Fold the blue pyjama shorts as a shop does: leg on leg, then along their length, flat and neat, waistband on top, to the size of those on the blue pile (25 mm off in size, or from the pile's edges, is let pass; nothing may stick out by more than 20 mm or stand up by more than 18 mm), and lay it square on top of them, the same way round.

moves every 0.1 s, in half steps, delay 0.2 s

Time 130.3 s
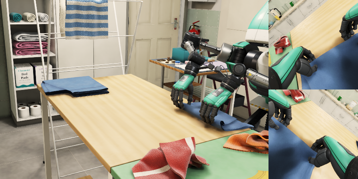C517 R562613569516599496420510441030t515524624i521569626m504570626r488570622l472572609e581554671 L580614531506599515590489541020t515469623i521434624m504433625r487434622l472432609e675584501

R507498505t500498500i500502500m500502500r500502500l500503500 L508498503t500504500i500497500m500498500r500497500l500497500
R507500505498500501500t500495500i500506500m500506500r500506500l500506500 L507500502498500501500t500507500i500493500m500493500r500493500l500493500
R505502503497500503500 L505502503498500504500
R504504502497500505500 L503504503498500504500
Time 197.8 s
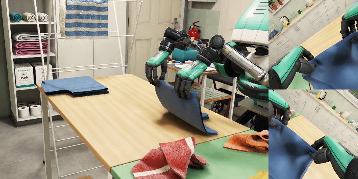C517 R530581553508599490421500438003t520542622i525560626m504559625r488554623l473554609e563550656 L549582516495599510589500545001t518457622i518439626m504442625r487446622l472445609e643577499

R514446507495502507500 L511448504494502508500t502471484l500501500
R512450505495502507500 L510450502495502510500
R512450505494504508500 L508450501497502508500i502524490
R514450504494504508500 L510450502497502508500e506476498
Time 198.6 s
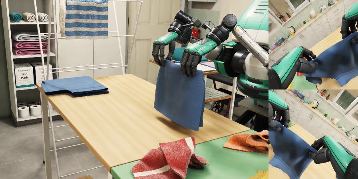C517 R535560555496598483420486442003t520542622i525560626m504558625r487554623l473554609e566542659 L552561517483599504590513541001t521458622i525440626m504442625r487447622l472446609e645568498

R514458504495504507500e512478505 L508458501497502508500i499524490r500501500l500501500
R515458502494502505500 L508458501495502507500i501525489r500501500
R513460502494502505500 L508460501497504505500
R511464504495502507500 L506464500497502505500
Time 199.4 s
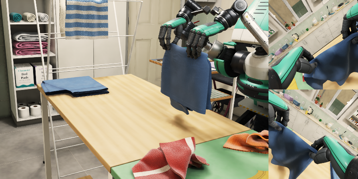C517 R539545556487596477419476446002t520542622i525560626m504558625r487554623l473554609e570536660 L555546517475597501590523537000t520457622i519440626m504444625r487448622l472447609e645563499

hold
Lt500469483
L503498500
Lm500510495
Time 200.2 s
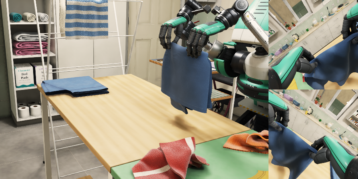C517 R539545556487597477419477446002t520542622i525560626m504558625r487554623l473554609e570536660 L555546517474597501590524537000t520457623i519439627m503444625r487449622l472447609e646563499

hold
hold
hold
hold
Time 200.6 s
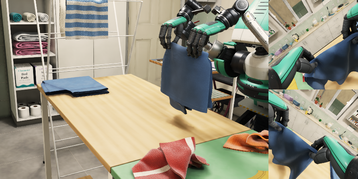C517 R540545556487597477419477446002t520542622i525560626m504558625r487554623l473554609e570536660 L555546517474597501590524537000t520457623i519439627m503444625r487449622l472448609e646563499

hold
hold
hold
hold
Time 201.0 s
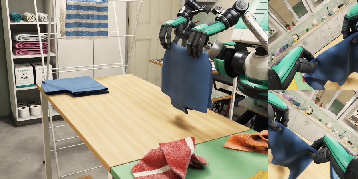C517 R540545556487597477419477446002t520542622i525560626m504558625r487554623l473554609e570536660 L555546517474597501590524537000t520457623i519439627m503444625r487449622l472448609e646563499

hold
hold
hold
hold
hold
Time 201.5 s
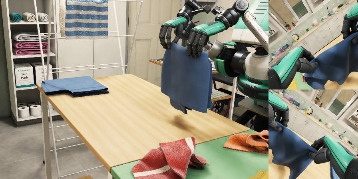C517 R540545556487597477419477446002t520542622i525560626m504558625r487554623l473554609e570536660 L555546517474597501590524537000t520457623i519439627m503444625r487449622l472448609e646563499

hold
R503496500
R509496495498502501500 L503496495498502501500
R515494490498504501500 L505494485497504500500
R521492484498504501500 L508494479497506500500
R523492480496504501500 L507492478498506501500
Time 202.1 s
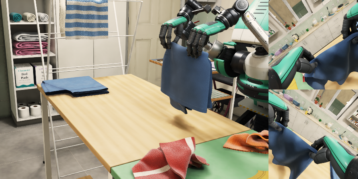C517 R540545555487596477419476447002t520542622i525560626m504558625r487554623l473554609e570536659 L555546516474597501590524536000t520457623i519439627m503444625r487449622l472448609e646563498

R525492480496506501500 L507492475498506501500
R525492480496506501500e511482482 L509492474497506503500
R528490478497506503500 L510492472497508503500
R531490475497508503500 L509490471496508501500
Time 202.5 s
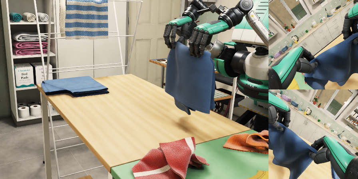C517 R545543551485596475417474451002t520542622i525560626m504558625r487554623l473554609e571533656 L556545510474596501592525531000t520457623i519439627m503444625r487449622l472448609e649564497

R532490472496508501500 L509490468496508501500
R532490472496508501500 L509490468497508503500
R536492471496508501500 L509492468497510503500
R537490470496508501500 L511490467496510501500e515496492
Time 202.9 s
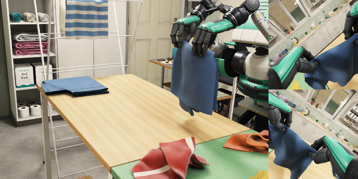C517 R551542545483595474415472456002t520542622i525560626m504558625r487554623l473554609e574530650 L558543504472596500593527525000t521457623i519439627m503444625r487449622l472448609e651564495

R538490467496508501500e522480465 L511490464496510501500e515494492
R538492467496508501500 L511490464497510503500
R539492466494508502500 L509492465497510503500
R538492464494510502500 L511494464496510501500
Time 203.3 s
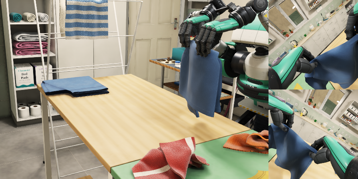C517 R558540538480594473412470462002t520542622i525560626m504558625r487554623l473554609e578526642 L560541496471596499594529517000t521457623i519439627m503444625r487449622l472448609e654564494

R539494463496510501500 L512494465494510502500
R539494463496508501500 L511494467494512502500
R539494463495508504500e533486458 L511496467496512501500
R538496464495508504500e535488458 L509494468497510503500
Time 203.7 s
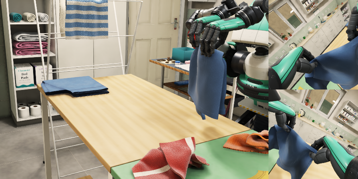C517 R566539531477593471410468469002t520542622i525560626m504558625r487554622l473554609e583524633 L562541489469595499595531509000t521457623i519439627m503444625r487449622l472448609e656564493

R538496464494508502500e535490458 L511496470497510503500
R536498466496508501500e531498457 L511498470496510501500
R534496465496508501500e527506455 L512496471496510501500
R535500467496508501500e522514452 L510498472496508501500
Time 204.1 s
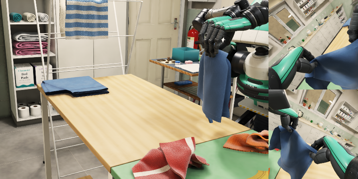C517 R574539522474592470409466475002t520542622i525560626m504558625r487554622l473554609e590523624 L564540482468595499595532501000t521456622i519439627m503444625r487449622l472448609e656563493

R533500468496508501500e524512455 L509498474497508503500
R531498468494508502500 L509498476497508503500
R527498471495506504500 L510500478496508501500
R527498474497506503500 L508500479496508501500
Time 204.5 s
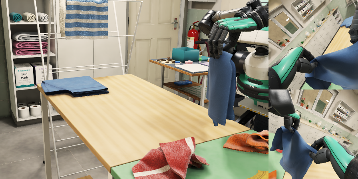C517 R580539515471591469408465482002t520542622i525561626m504558625r487554622l473554609e596525614 L565540476467594499594533494000t521456622i519439627m503444625r487449622l472448609e657563492

R524498476496506501500 L505498482497506503500
R523498477496506501500 L507498483497506503500
R520498480 L507498486
R520498483498504501500 L505498488497504500500
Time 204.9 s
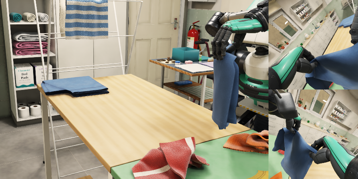C517 R585539509468589468408463487002t520542622i525561626m504558625r487554622l473554609e602526608 L567540471466594499593534488000t521456622i519439627m503444625r487449622l472448609e657562492

R511498491
R504498499 L502498499
hold
hold
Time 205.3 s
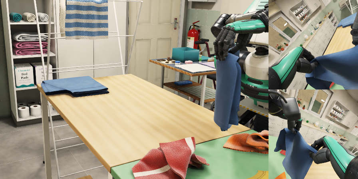C517 R588539506467589469408462489002t520542622i525561626m504558625r487554622l473554609e606528604 L568540469465594498593534485000t521456622i519439627m503444625r487449622l472448609e657562493

hold
hold
hold
R501498502
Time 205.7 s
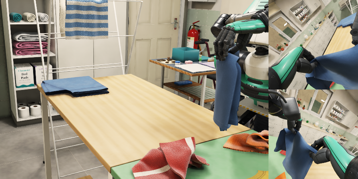C517 R588539506467589468408462489002t520542622i525561626m504558625r487554622l473554609e606528604 L568540469466594498593534485000t521456622i519439627m503444625r487449622l472448609e657562493

hold
hold
hold
hold
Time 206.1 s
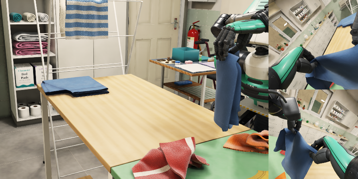C517 R588539506467589468408462489002t520542622i525561626m504558625r487554622l473554609e606528604 L568540469466594498593534485000t521456622i519439627m503444625r487449622l472448609e657562492

hold
hold
hold
hold
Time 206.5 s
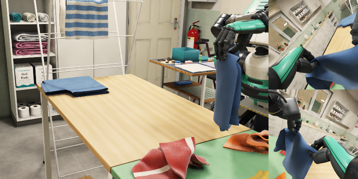C517 R588539506467589468408462489002t520542622i525561626m504558625r487554622l473554609e606528604 L568540469466594498593534485000t521456622i519439627m503444625r487449622l472448609e657562492

hold
hold
hold
hold
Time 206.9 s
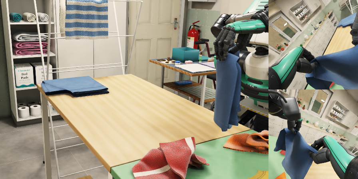C517 R588539506467589468408462489002t520542622i525561626m504558625r487554622l473554609e606528604 L568540469466594498593534485000t521456622i519439627m503444625r487449622l472448609e657562492

hold
hold
hold
hold
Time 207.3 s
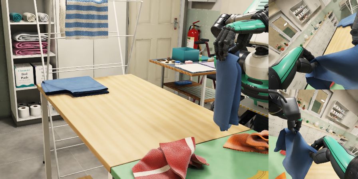C517 R588539506467589468408462489002t520542622i525561626m504558625r487554622l473554609e606528604 L568540469466594498593534485000t521456622i519439627m503444625r487449622l472448609e657562492

hold
hold
hold
hold
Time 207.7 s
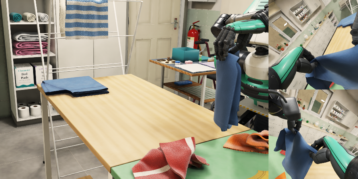C517 R588539506467589468408462489002t520542622i525561626m504558625r487554622l473554609e606528604 L568540469466594498593534485000t521456622i519439627m503444625r487449622l472448609e657562492

hold
hold
hold
hold
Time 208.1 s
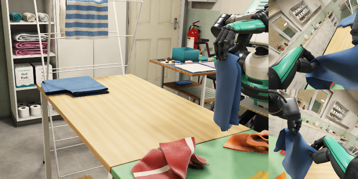C517 R588539506467589468408462489002t520542622i525561626m504558625r487554622l473554609e606528604 L568540469466594498593534485000t521456622i519439627m503444625r487449622l472448609e657562492

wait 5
Re495506497
Re489516491
Re485522489
Re485524486
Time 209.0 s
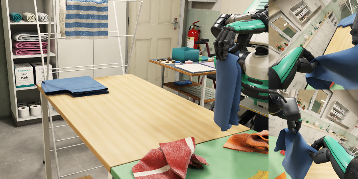C517 R588539506467589468408462489002t519542622i525561626m504558625r487554622l473554609e605529604 L568540469465594498593534485000t521456622i519439627m503444625r487449622l472448609e657562492

hold
hold
hold
R501498502 B501499499
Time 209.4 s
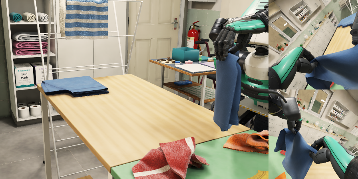C517 R588539506467589468408462489002t519542622i525561626m504558625r487554622l473554609e603532602 L568540469466594498593534485000t521456622i519439627m503444625r487449622l472448609e657562493

B504495493
B509488483
B514480472
B520472463
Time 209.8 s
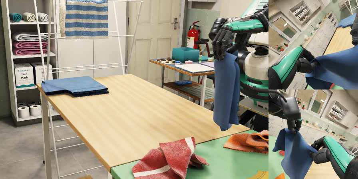C517 R584539508466589469408462491002t520542622i525561626m504558625r487554622l473554609e600532605 L563540472465594499592534483000t521456622i519439627m503444625r487449622l472448609e652562494

B524466455
B527462449
Lr500501500 B529458443
B531455440
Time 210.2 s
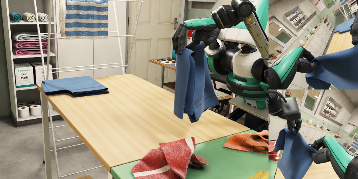C517 R555539530463589474407462503002t519542622i525561626m504558625r487554622l473554609e584532623 L529541496466594504590534471000t521456622i519439627m503444625r487449622l472448609e621562506

Rl500499500 B532453437
Ri494476490 B532453437
B532454438
B530456441
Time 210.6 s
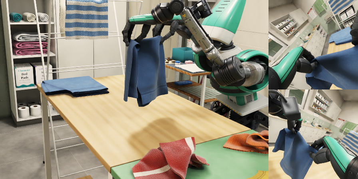C517 R520539565459589481410462520002t520542622i527560626m504558625r487554622l473553609e565532652 L488541537467594510583534456000t522456622i519439627m503444625r487450622l472448609e581562530

Rt498532483i488479491m501489495 B528460446
Rr500497499 Li500525489 B525465453
B521471460
Ri493475489 B516477469
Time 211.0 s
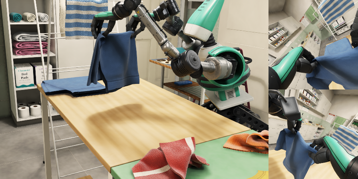C517 R494539602456589487414463534002t520542622i527561627m504557625r487553622l473553609e553532680 L459540580469594514575533443000t523456622i520439627m503445625r487450622l472448609e549562557

Rm500489495 Lt496469483 B511485479
B506492489
hold
hold
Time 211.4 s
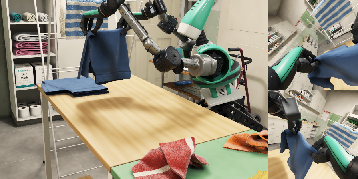C517 R486539619455589490416463540001t518543622i520562627m503556625r487552622l473553609e550532692 L449540599470594516571533438000t525457623i524440627m503446624r487450622l472448609e537562570

hold
hold
hold
Ri500473489
